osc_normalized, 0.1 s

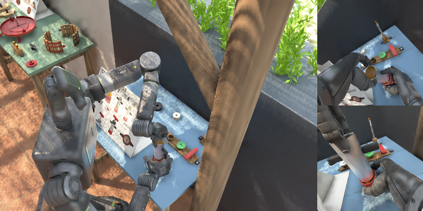R 348 137 29, -21 79 -58, 97 26 -1, 55, tips 15 13 124, 24 83 126, 6 83 125, -10 40 66, -21 39 60. L 349 142 167, 0 0 -100, -61 -80 0, 40, tips 15 -18 124, 25 -74 125, 6 -74 125, -10 -43 56, -22 -42 51. Base. Camera 298 -715 1352, 3 68 -74, 100 -3 2

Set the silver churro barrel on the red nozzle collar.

[0.000, 0.000, 0.000, 0.000, 0.000, 0.000, 0.22, 0.006, 0.052, -0.019, -0.003, -0.033, -0.007, -0.003, -0.026, -0.007, 0.000, 0.000, 0.000, 0.000, 0.000, 0.000, 0.000, 0.000, 0.000, 0.000, 0.000, 0.000, 0.47, 0.000, 0.000, 0.000, 0.000, 0.000, 0.000, 0.000, 0.000, 0.000, 0.000, 0.000, 0.000, 0.000, 0.000, 0.000, 0.000, 0.000, 0.000]
